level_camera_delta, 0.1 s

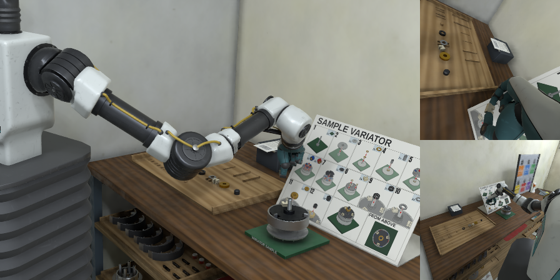R 235 647 1611, 0 100 3, 11 -3 99, 5, tips 18 32 106, 18 60 108, 7 45 63, -10 43 56, -22 42 51. Base. Camera 761, 1 32 95, 100 -4 0

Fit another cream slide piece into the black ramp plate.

R528493470499507499495t500504498i501493497m500499500r500500500l500500500 B500500500
